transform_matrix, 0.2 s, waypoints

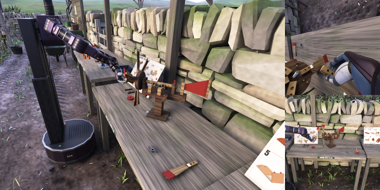R 531 -467 195, 69 -71 -11, -34 -19 -92, 12, tips 12 24 104, 20 49 105, 5 50 105, -9 36 47, -18 35 43. Base. Camera 266 -1545 617, 31 84 -44, 94 -33 3
matrix: -0.635 -0.343 0.693 0.531 -0.676 -0.187 -0.712 -0.467 0.374 -0.921 -0.113 0.195; gripper: 0.012; thumb: 0.012 0.024 0.104; index: 0.020 0.049 0.105; middle: 0.005 0.050 0.105; ring: -0.009 0.036 0.047; little: -0.018 0.035 0.043
base: 0.000 0.000 0.000

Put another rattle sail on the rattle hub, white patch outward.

matrix: -0.597 -0.340 0.726 0.550 -0.645 -0.335 -0.687 -0.509 0.477 -0.879 -0.020 0.208; gripper: 0.000; thumb: 0.015 0.048 0.095; index: 0.018 0.037 0.100; middle: 0.004 0.039 0.099
